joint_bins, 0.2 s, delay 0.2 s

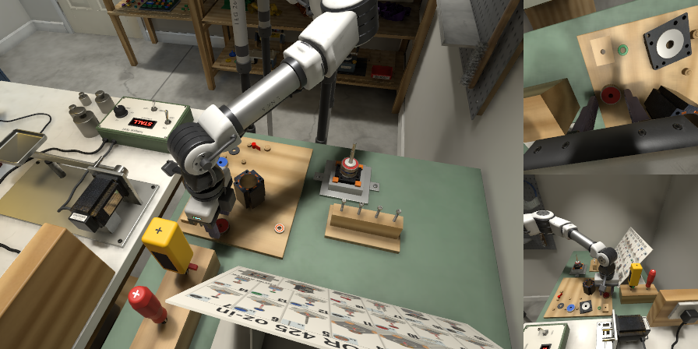R joints -44 96 105 84 82 76 51, 818 36 41, 0 1 -100, -100 -1 0, 47. Torso joints 638. Base. Camera 1103 255 612, -58 -23 -78, -29 96 -7

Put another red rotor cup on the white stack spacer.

128 128 128 128 128 128 128 108 128 128 128 128
